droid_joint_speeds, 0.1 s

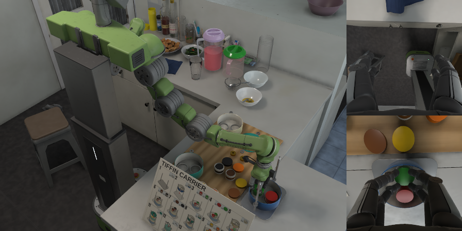R joints 85 31 21 55 130 135 45, 128 -740 62, 0 0 -100, 100 0 0, 18, tips 18 -18 148, 18 16 148, -18 17 148, -18 -17 148. L joints 10 -26 93 49 69 -158 149, 459 263 151, 0 0 -100, 0 -100 0, 126, tips 18 74 147, 18 -74 147, -18 -74 147, -18 74 147. Torso joints 695. Base. Camera -746 -1049 1253, 56 50 -66, 64 -77 -5

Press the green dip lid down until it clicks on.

[0.03, 0.54, -0.33, -0.38, 0.22, -0.31, 0.19, 0.82, 0.001, 0.015, -0.007, 0.000, -0.019, -0.010, 0.000, -0.020, -0.010, 0.000, 0.039, -0.014, 0.01, 0.00, -0.01, 0.01, 0.00, 0.00, -0.01, 0.00, 0.000, 0.000, 0.000, 0.000, 0.000, 0.000, 0.000, 0.000, 0.000, 0.000, 0.000, 0.000, 0.002, 0.000, 0.000, 0.00]
